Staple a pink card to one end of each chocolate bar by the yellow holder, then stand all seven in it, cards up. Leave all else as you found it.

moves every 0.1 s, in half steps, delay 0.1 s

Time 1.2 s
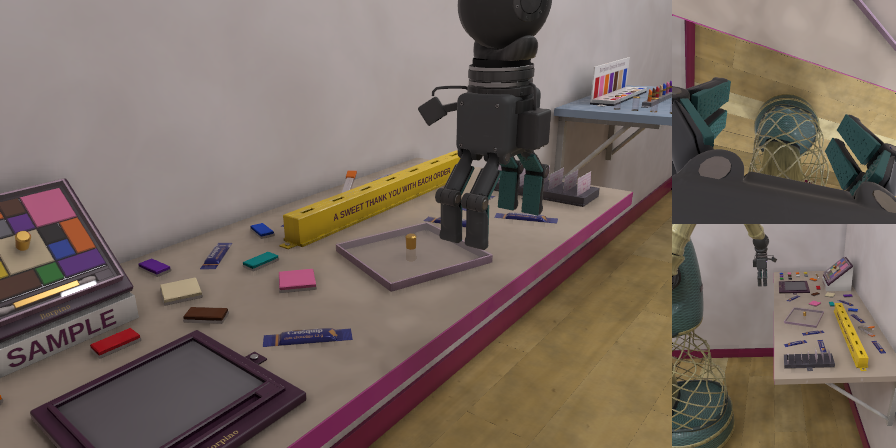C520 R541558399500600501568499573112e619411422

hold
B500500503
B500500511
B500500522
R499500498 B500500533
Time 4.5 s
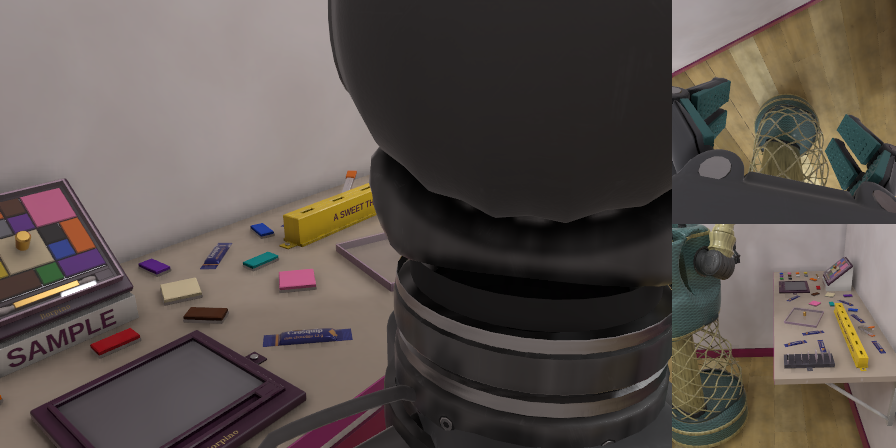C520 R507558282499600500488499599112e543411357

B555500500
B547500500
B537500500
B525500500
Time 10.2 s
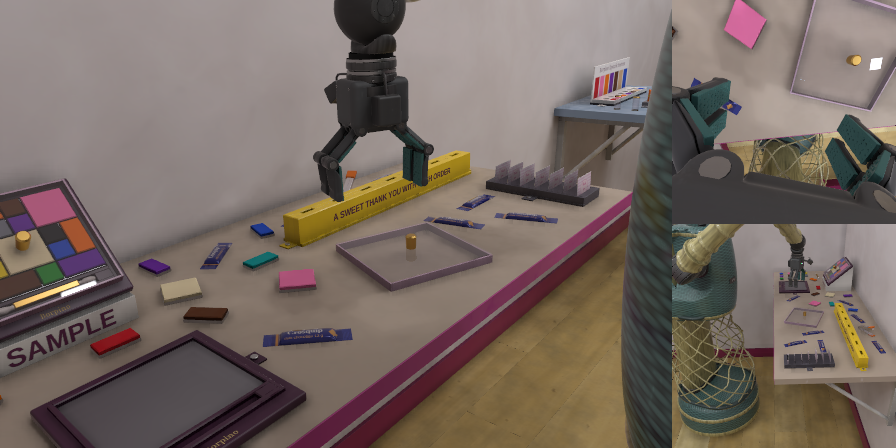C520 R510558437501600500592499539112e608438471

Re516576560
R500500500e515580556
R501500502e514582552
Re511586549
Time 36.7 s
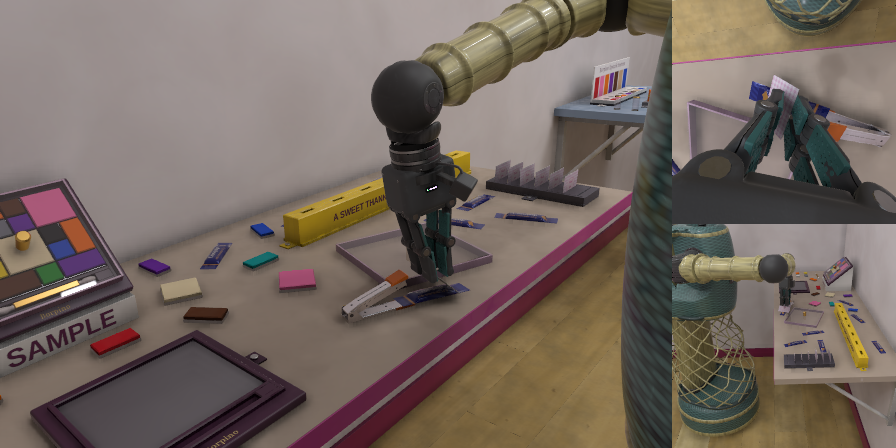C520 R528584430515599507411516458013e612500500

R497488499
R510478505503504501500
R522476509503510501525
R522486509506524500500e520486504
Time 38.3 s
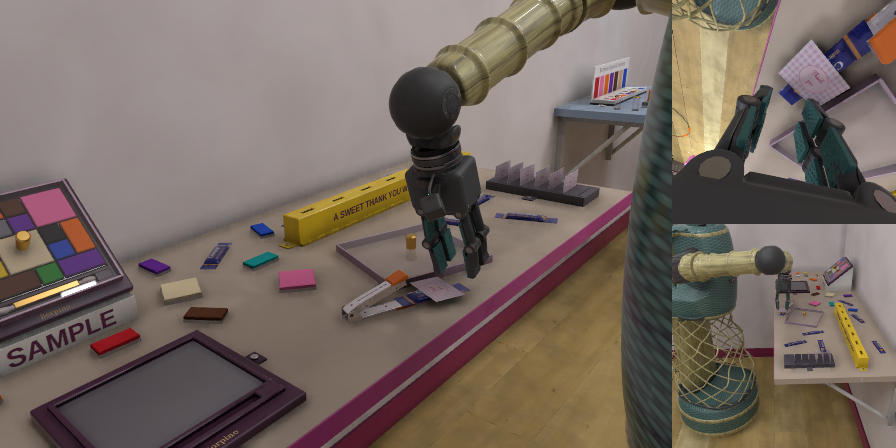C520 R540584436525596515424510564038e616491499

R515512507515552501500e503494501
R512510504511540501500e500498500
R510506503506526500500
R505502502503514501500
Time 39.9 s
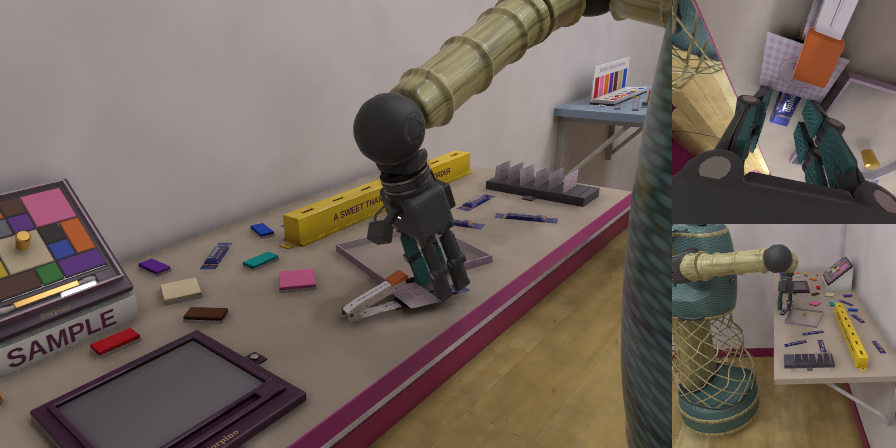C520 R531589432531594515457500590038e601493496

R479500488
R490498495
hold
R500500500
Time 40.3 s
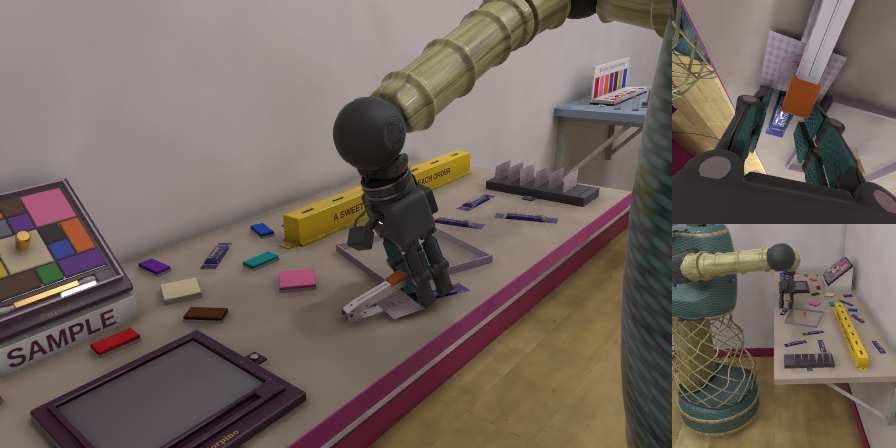C520 R526589429531594515457500590038e596493493

hold
R500498500
R504486501505502490500
R510470503508502480462e473476484
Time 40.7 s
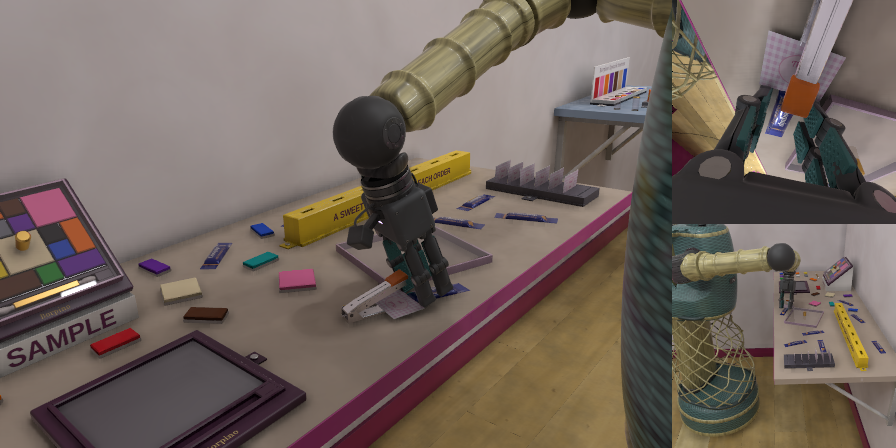C520 R526589429531594515457500590038e596493493

R504452501509502482500e477468482
R497442497506500487500e481464481
R482446489505500490500e474470479
R467462484504500492500
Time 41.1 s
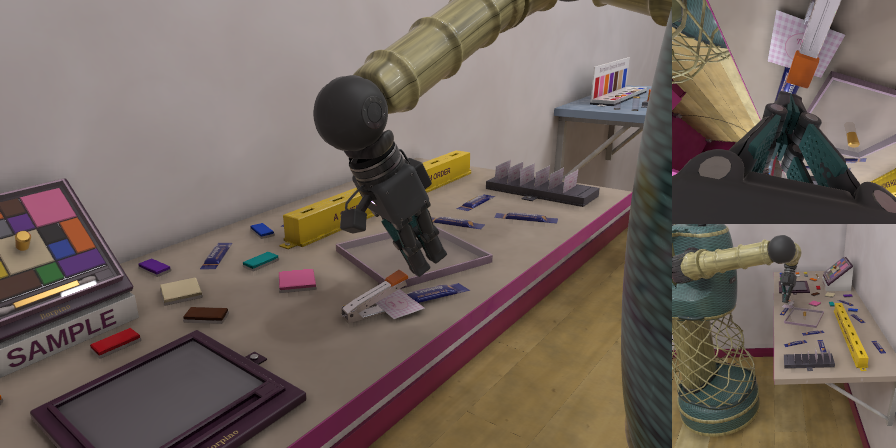C520 R525577429543588520458500591000e589485489

R460488482502500495500
R464510483
R485526493e479520494
R504534501e498526507
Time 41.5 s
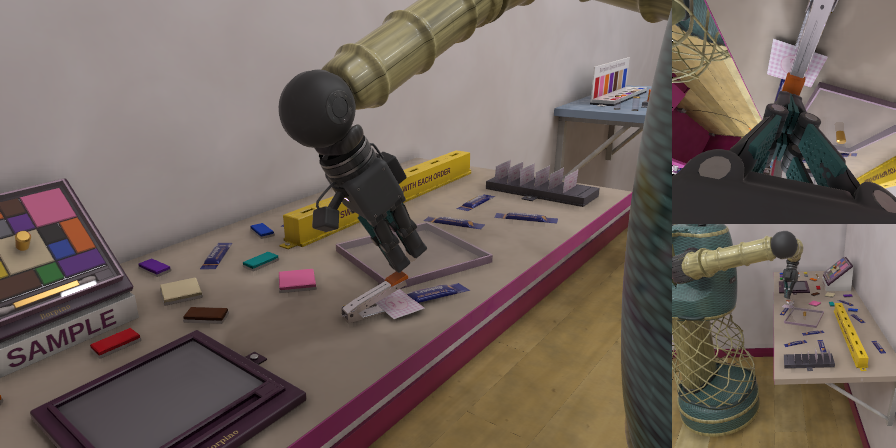C520 R519577426545587521458500591000e583484485

R513536506
R510534505
R503532501
R499532498
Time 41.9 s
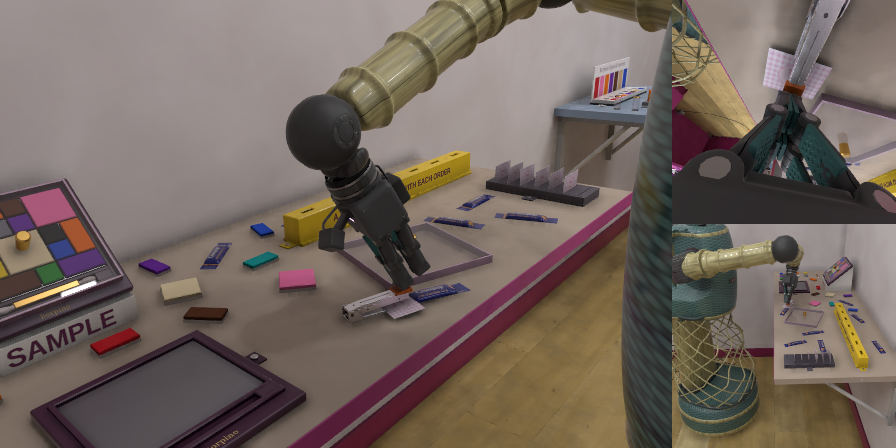C520 R520584427545587521458500591000e582489486

R497528499e494522502
R498522501
R498510501
R497494499
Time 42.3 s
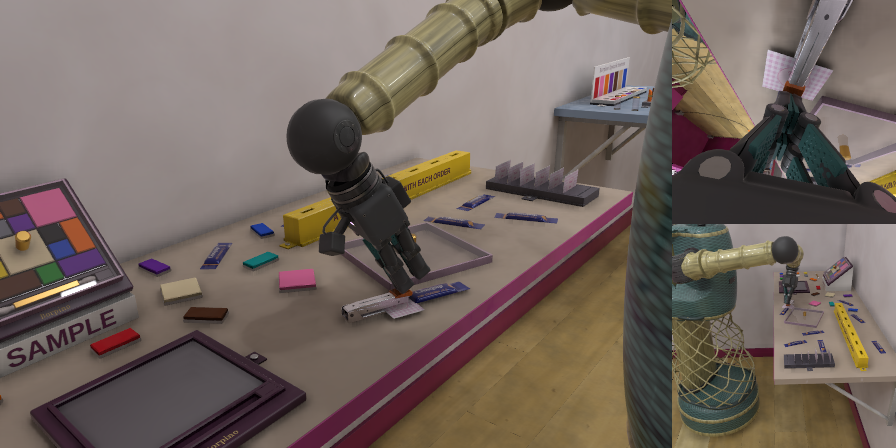C520 R520585427545587521458500591000e582490486

R492478496e499488496
R489464493e498482494
R492462496
R503462501499500498532e505458490
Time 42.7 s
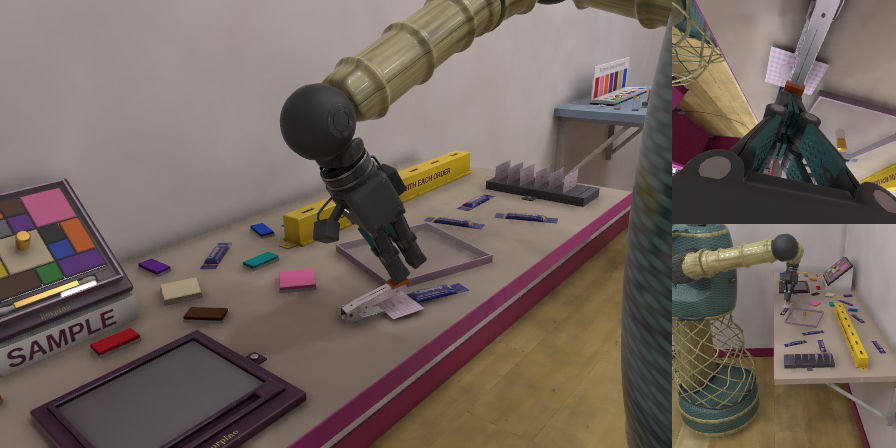C520 R519579426545587521458500591000e582487485

R525478512502500495500
R545496520505500490500
R545520520504500488500
R533536516504500492500e505518509
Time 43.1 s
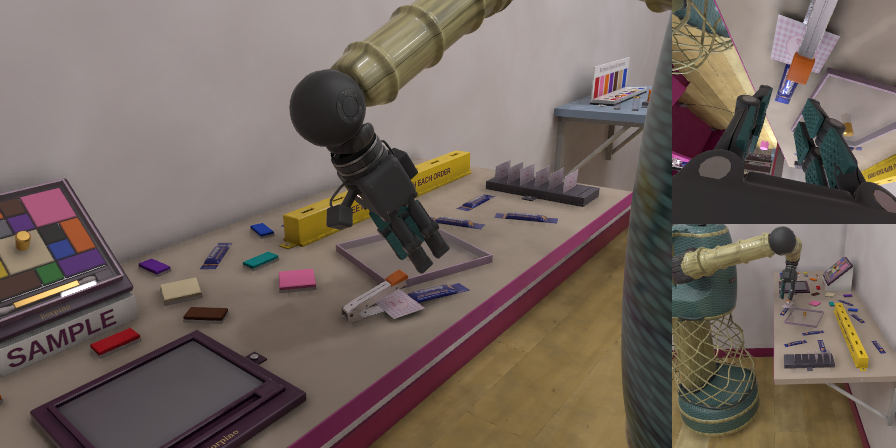C520 R525576429549584523458500591038e585480484

R520542508499498504500e517528519
R510536505493498515500
R506520504494498513500
hold
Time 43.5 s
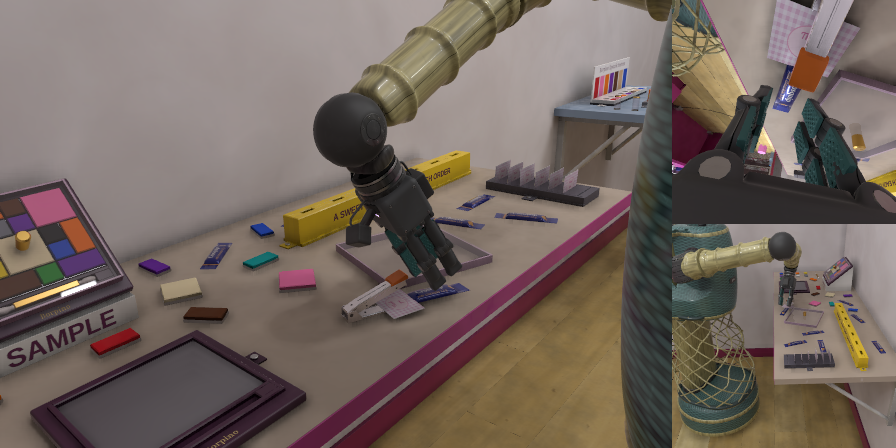C520 R529584431545587521457500590038e588484488

hold
R499500498
hold
hold
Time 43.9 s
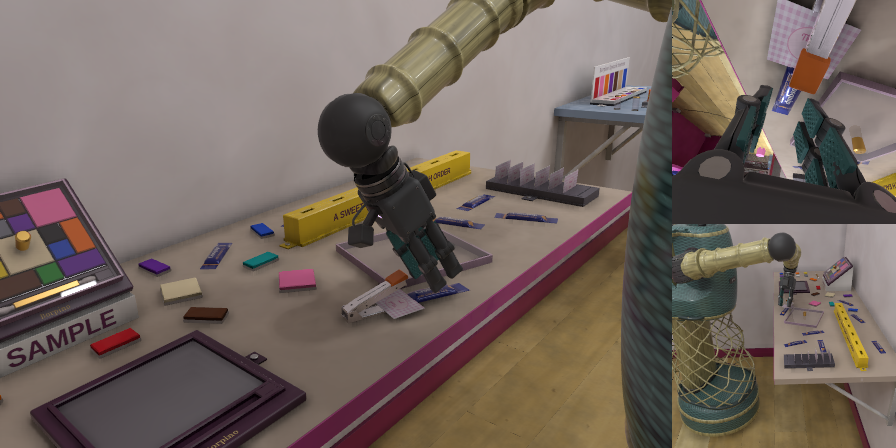C520 R529584431544587521456500590038e590485489

R496510499500502500500
R493520498
R493524498
R493522498e492518501
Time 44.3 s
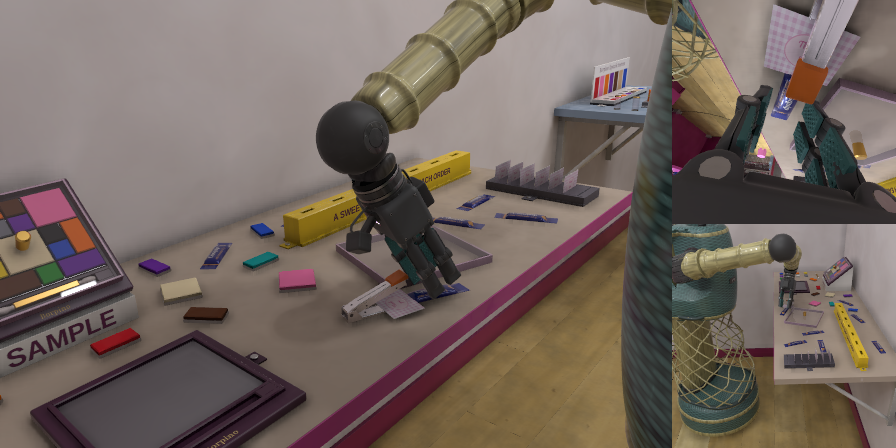C520 R528587431544587521457500590038e589486488

hold
R499504498500500500486
R500500500
hold
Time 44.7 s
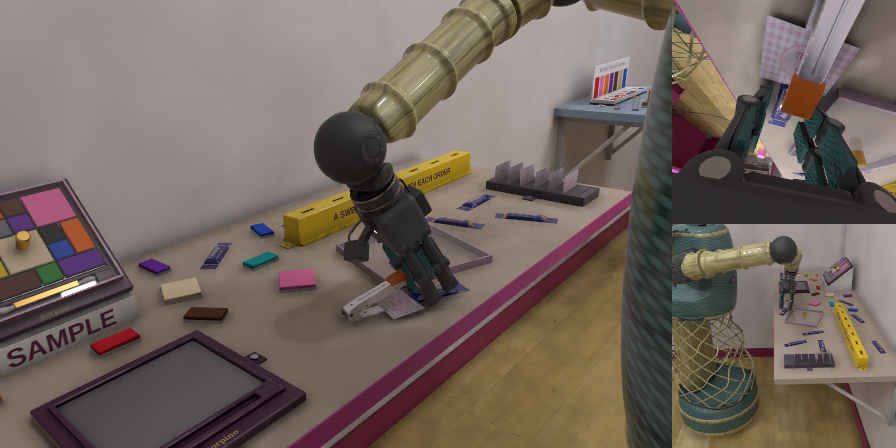C520 R528589430544587521457500590035e587488488

hold
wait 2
R503498501
R517490507
R532480514
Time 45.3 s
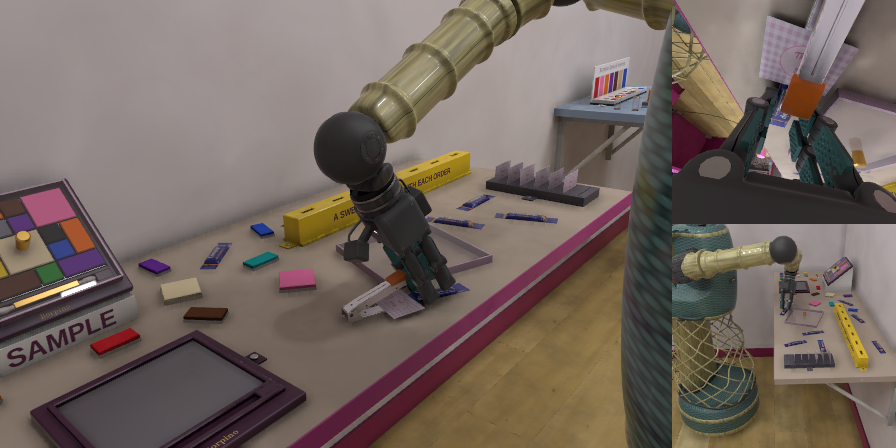C520 R528589431544587521457500590026e587488488

R548476522e554482522
R553474526e560482522
R541458526501502502500e563470518
R526438531500506506500e567458511
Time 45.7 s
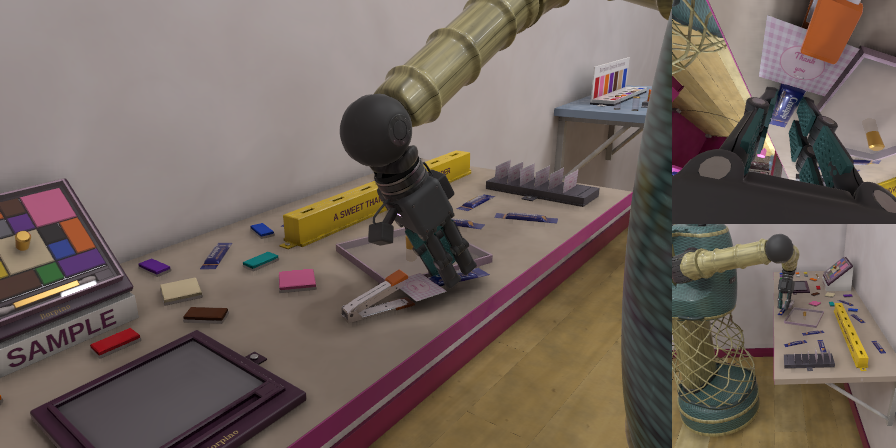C520 R537585435544587521457500590026e598484492

R521438561502512518500e599456517
R524454595506518530500e636472527
R526462618506522536500e658486528
R525466622505524539500e661498521
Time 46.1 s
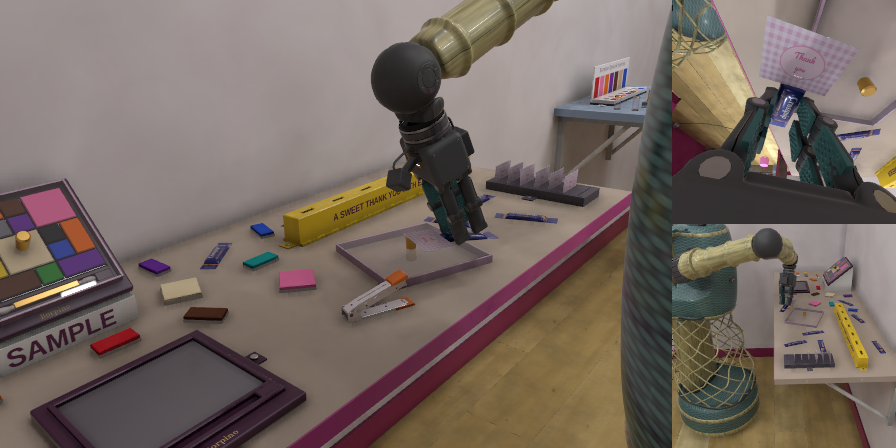C520 R542573448534592520465493593026e619476496

R525470622507524540500e661506512
R525476622507524540500e654518504
R526480626508526542500e647528498
R525482627508526542500e639534492
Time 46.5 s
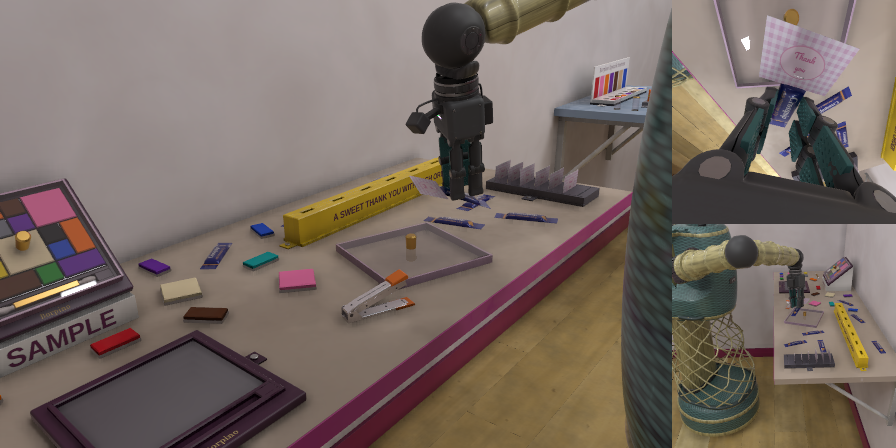C520 R547566474509598519486482597026e654478499

R524484619507522540500e623538488
R522488609508520535500e605538485
R516492583505516526500e572530488
R509496558504512518500e544520491
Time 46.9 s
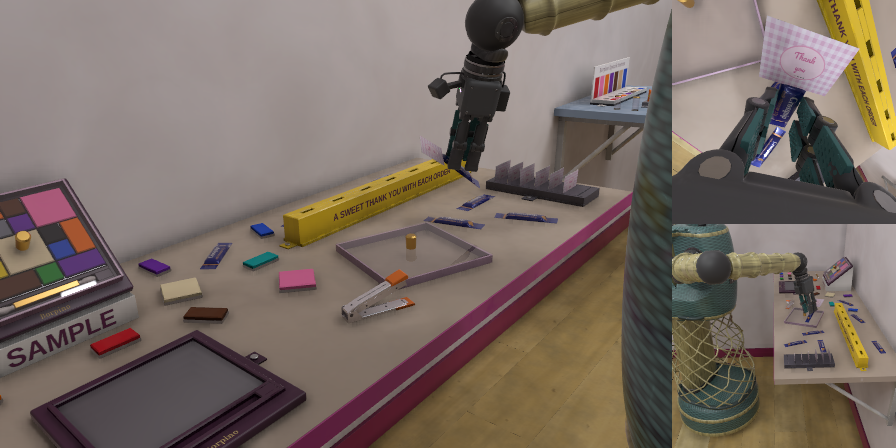C520 R553563500484596525509477597026e680485496

R509496558505512520500e547524490
R513494576505516526500e557532487
R522492600507520533500e570542482
R524494621507522540500e573548479
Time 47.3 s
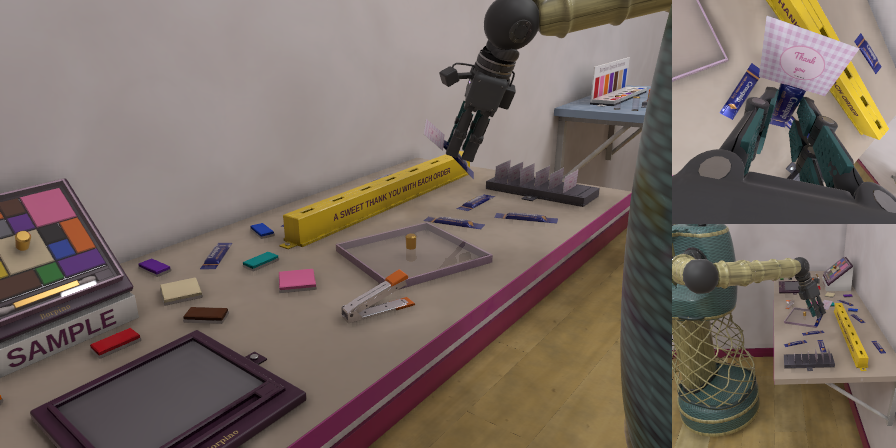C520 R555562514472592529523477595026e692491494

R525496627508524542500e567550479
R527498628508526542500e557550481
R527500628508526542500e545550484
R526502626508524542500e532552489
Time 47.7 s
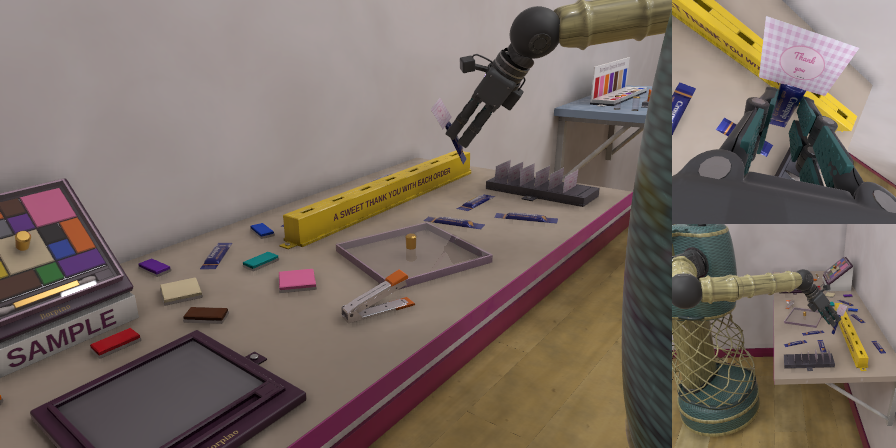C520 R561560541453579540546483587026e705501490

R526506624508524542500
R523510617507524540500
R519508593507520532500
R513506563505512521500
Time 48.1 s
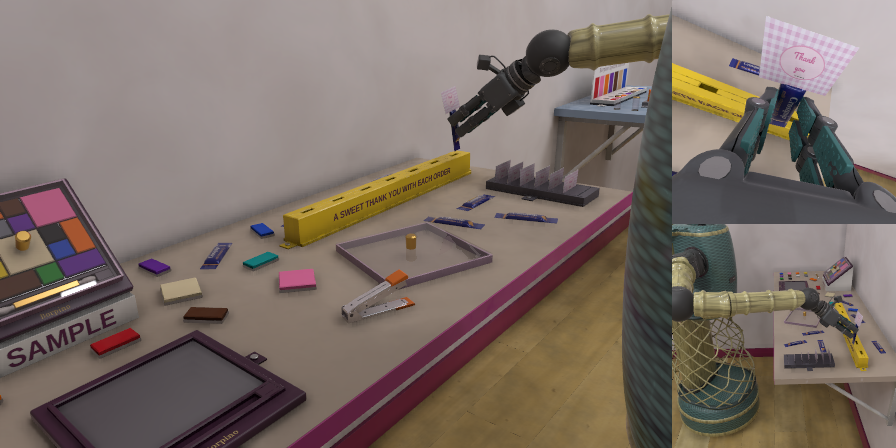C520 R567562571440559554565497576026e711512488

R504502530504506511500
R499500509
hold
hold
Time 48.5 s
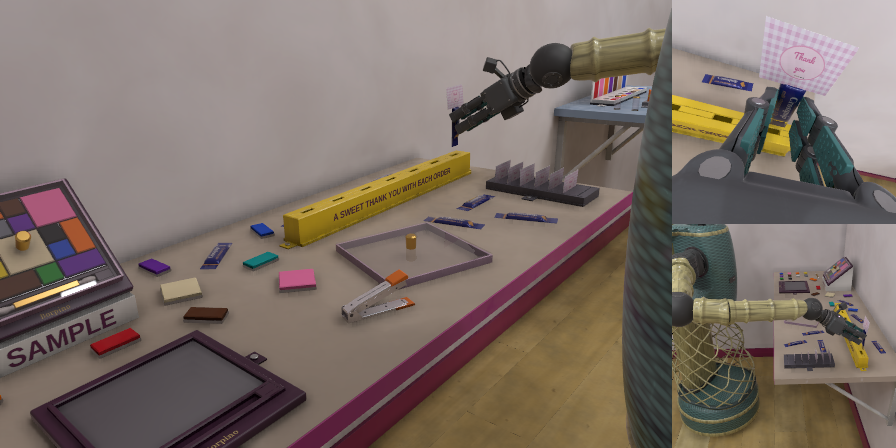C520 R569562577438553557568501573026e711514488

hold
hold
R497498497
hold
R497498499
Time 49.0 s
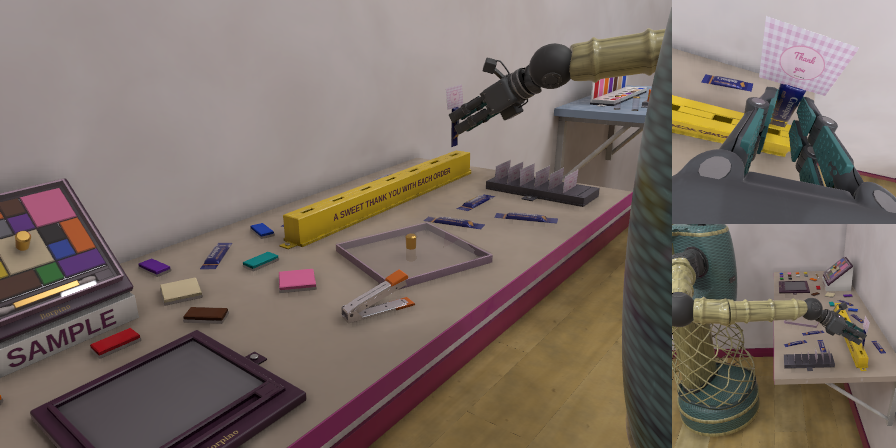C520 R568562577438553558568501573026e711515488

hold
hold
R497518497499502498500
R494536496
R494542496e495526504
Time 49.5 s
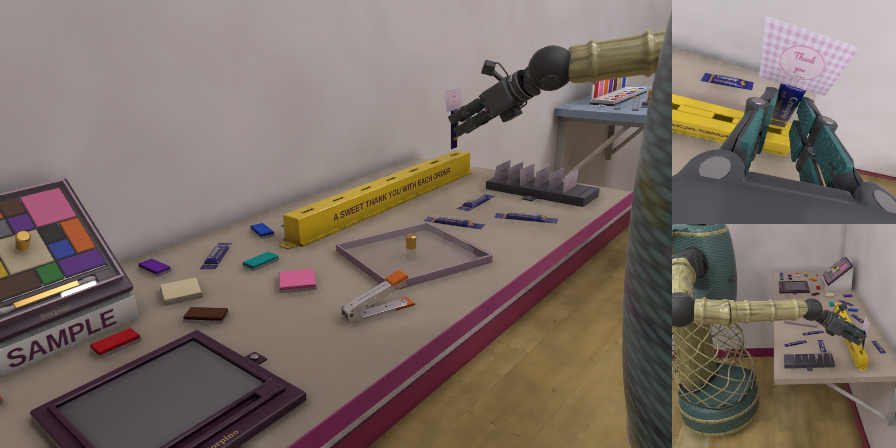C520 R567566576439554558569500573026e710516488

R497536499e496524501
R498534501e498520501
R498530501
R499534498501500497500
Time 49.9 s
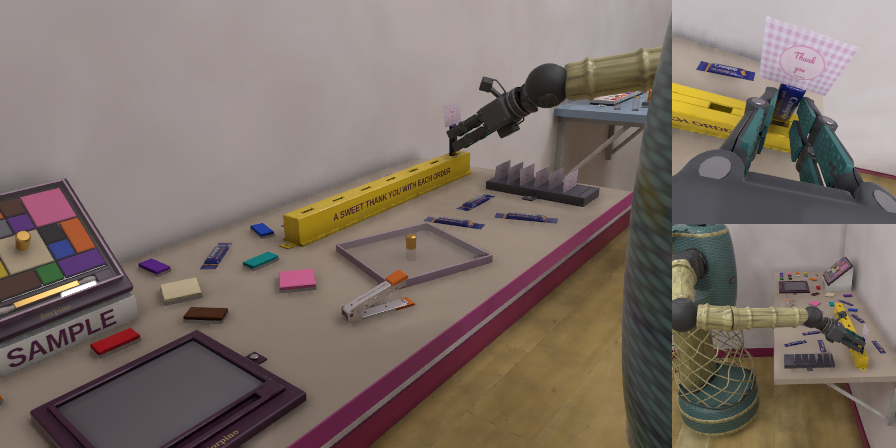C520 R567573576439554558569500573026e709520489

R500532500
R500520500500500500500
R499520503499500498512
R498514505499500498500
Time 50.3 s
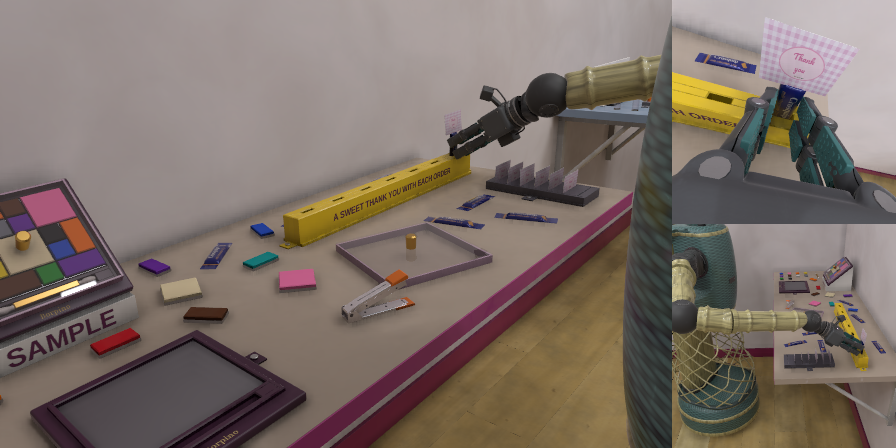C520 R568577575439554558568500573029e709522489

hold
hold
hold
hold
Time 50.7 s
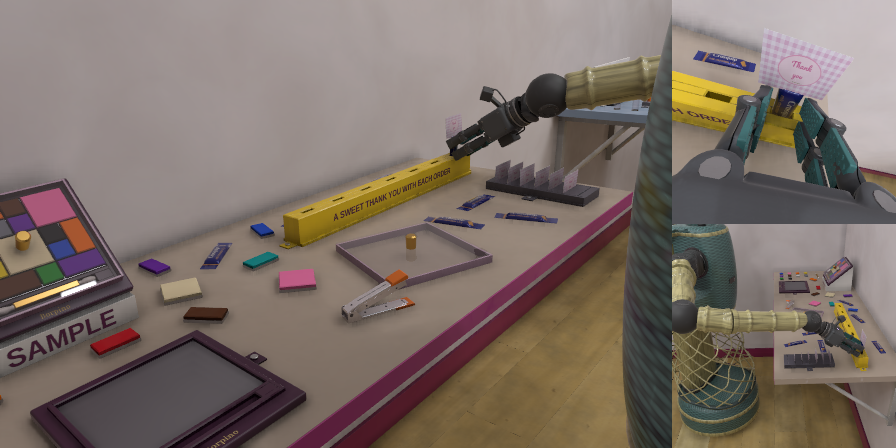C520 R568577576439554558569500573038e709522489

R498508501
R511496488
R525476474
R528440469501496497500
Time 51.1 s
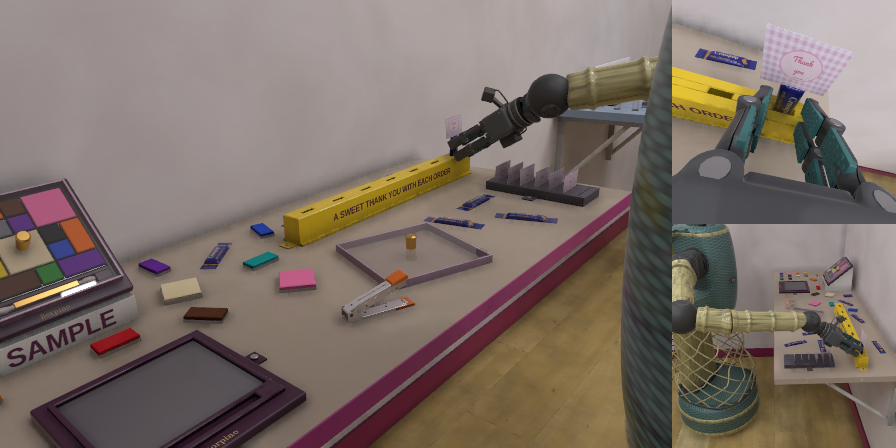C520 R569577574439554558569500573038e710522488

R516414473501492496503
R495396487501486489503e508438493
R478390497501480485500e485434505
R463406502500470477500e462434517
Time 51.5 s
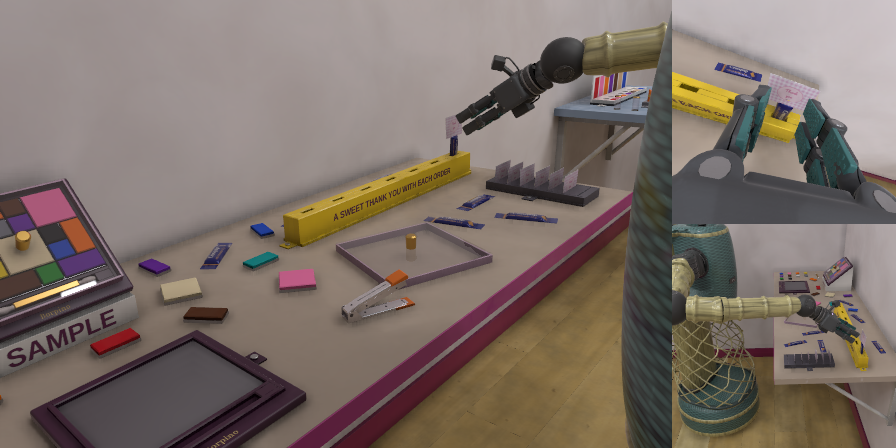C520 R571558570438557554563495578041e716512485

R449436505500460470500e440446529
R441468507502454468500
R441492507504454467500
R441506506503454465500
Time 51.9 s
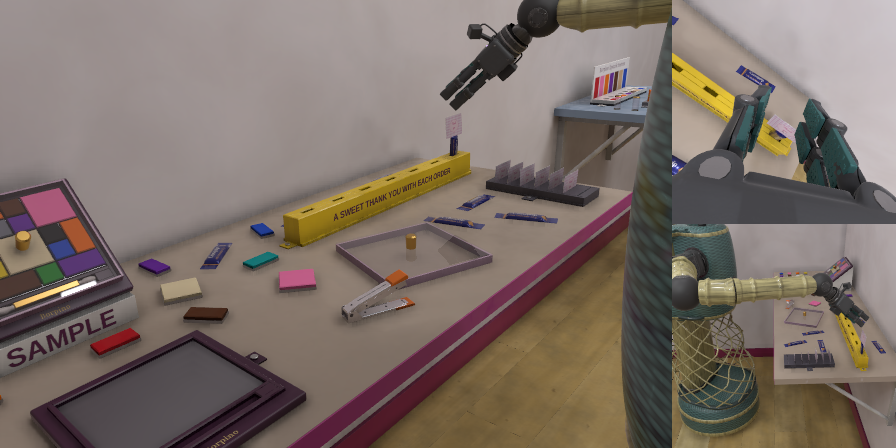C520 R561547572438570536535484592041e705501490

R441508506503452465500e407492536
R441510506503452465500e402496534
R444512509504454467500e395496532
R444512509504454467500e387494528
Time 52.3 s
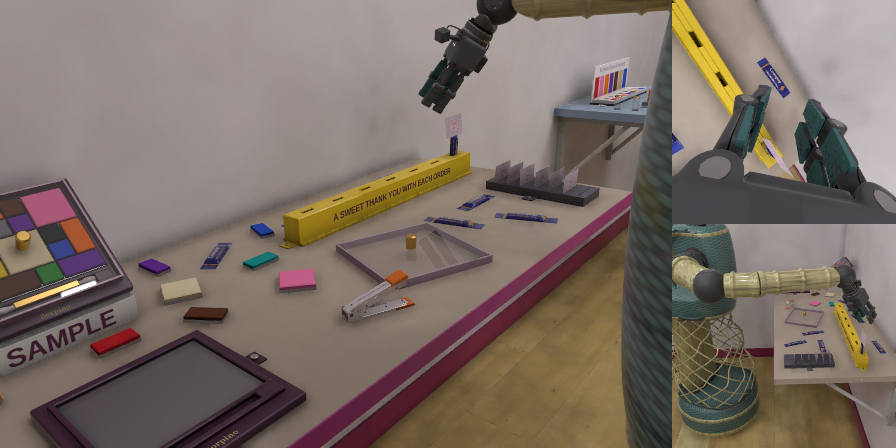C520 R549549573448584517496477597041e685499498

R443516507503454465500
R443530507503454465500
R444544509505454466500
R446566510505456466500e370520509
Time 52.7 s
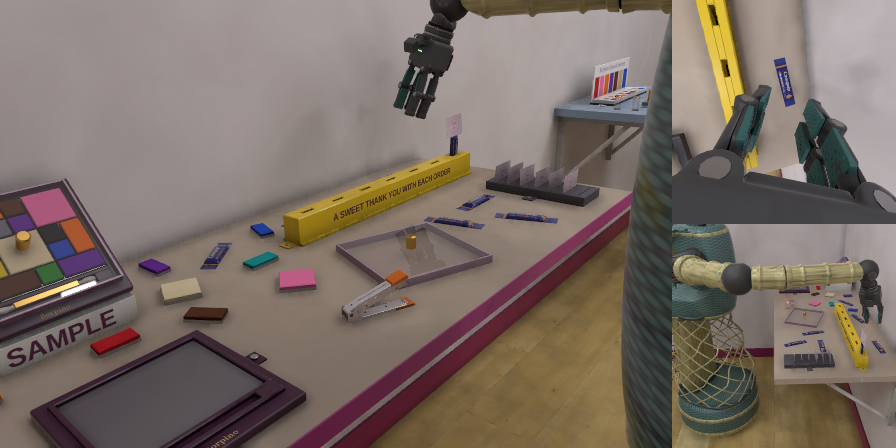C520 R537554575467594504458482589041e659498503

R446584510503456465500e363530501
R448600509504458467500e365542496
R452602508505460471500e374550490
R464586506505470477500
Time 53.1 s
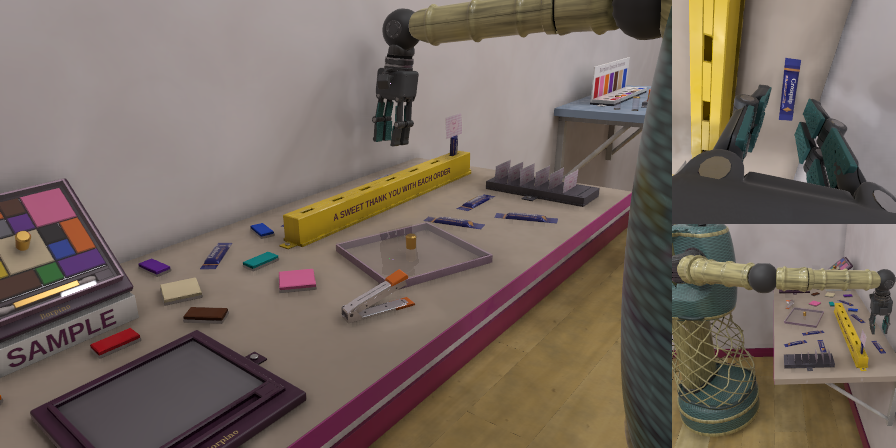C520 R524575577493600498426496567041e623507503

R477558506505480484500
R491528503504490492500
hold
hold
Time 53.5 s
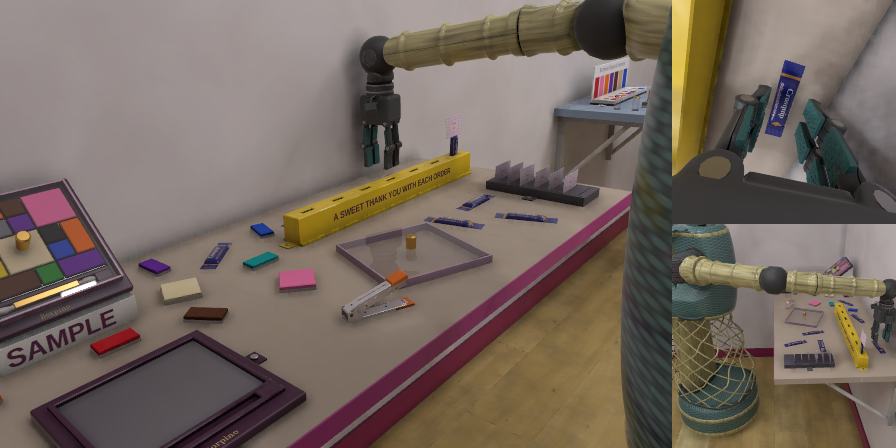C520 R521583578500600499420500560041e614511502

R500500500
hold
hold
hold
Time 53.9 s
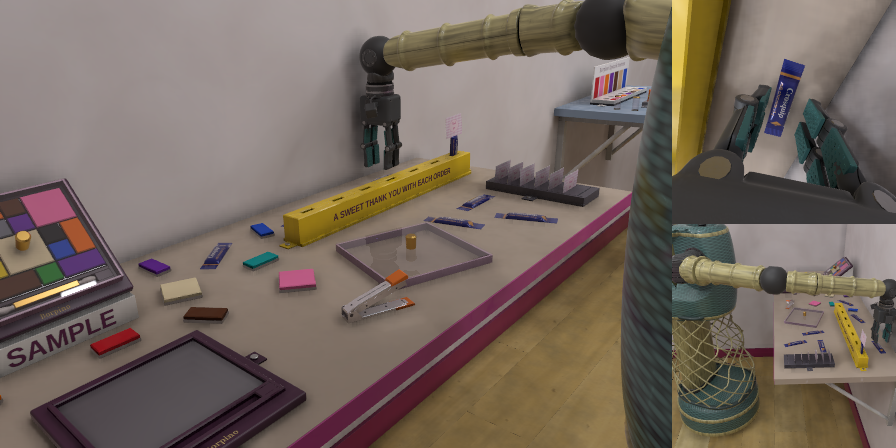C520 R521583578500600500420500560041e614511502

R503500501
hold
hold
hold
R500516500
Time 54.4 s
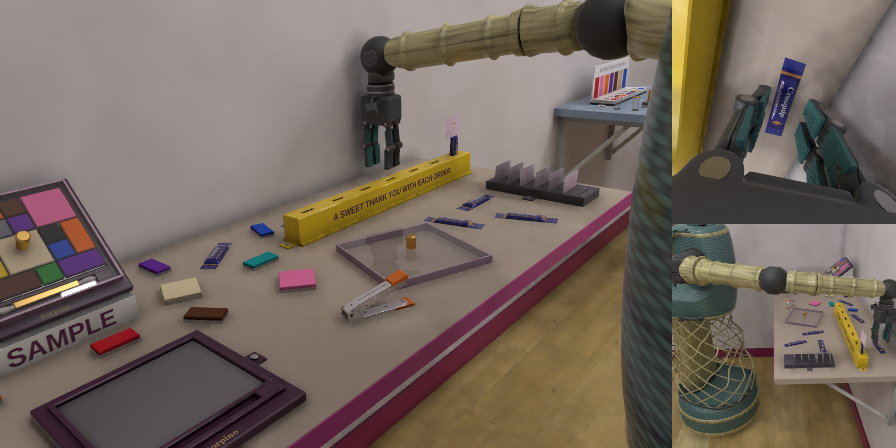C520 R521583578500600500420500560041e614511502

R500534500
R499542498
R499536498500498500500
R501520497
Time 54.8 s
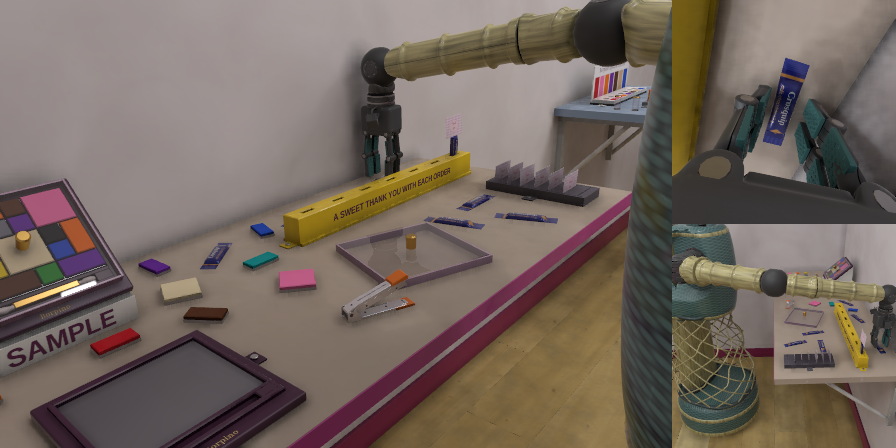C520 R521590578500600500420500560041e614513502

R502506499500500500483
hold
hold
hold
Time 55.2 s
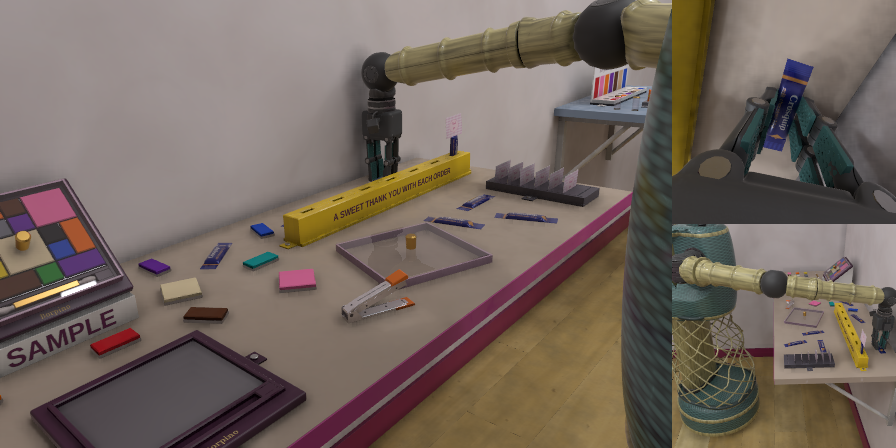C520 R522591578500600500419500559026e614515502

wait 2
R499496498
R499476498e501490502
R500450494e513480502
R503434472500502500500
R506432445500506500500
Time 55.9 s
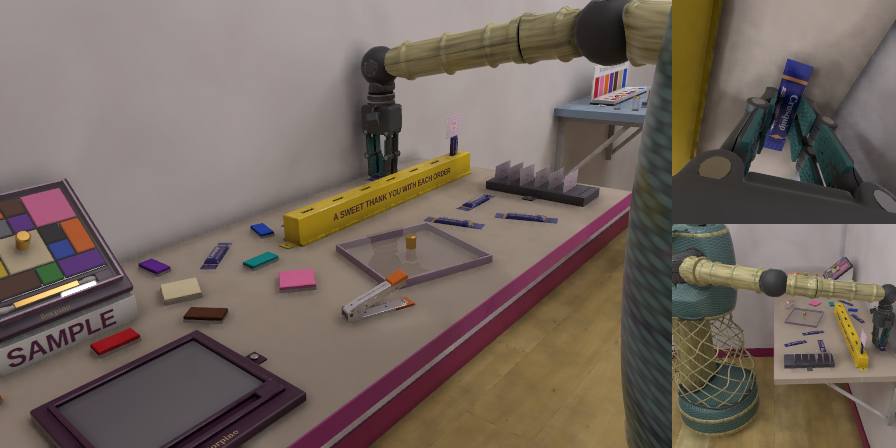C520 R522584577500600500420500559026e617510503

R508448413500510500500
R511470390500512500500e577460509
R512486380499512498500e573470504
R512492375497512499500e564472501
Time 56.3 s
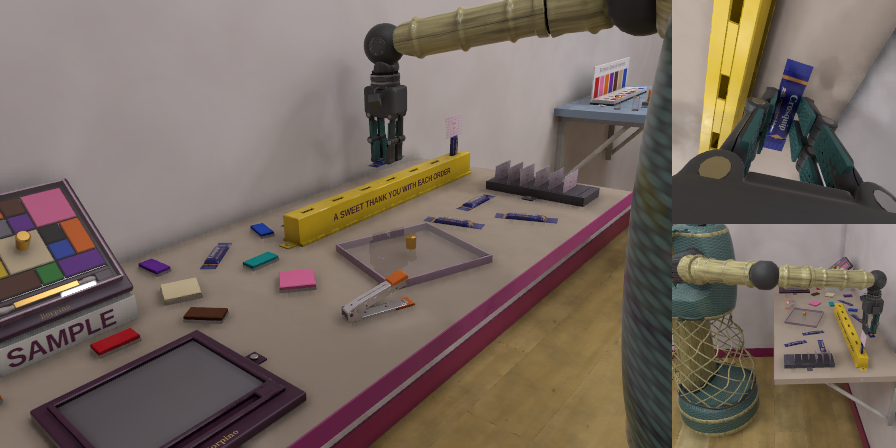C520 R523576561500600501423499564026e630501504

R512496375498512501500e551470500
R510496376498512501500e544472498
R512500373497512499500e539480497
R512500375497512499500e533484497
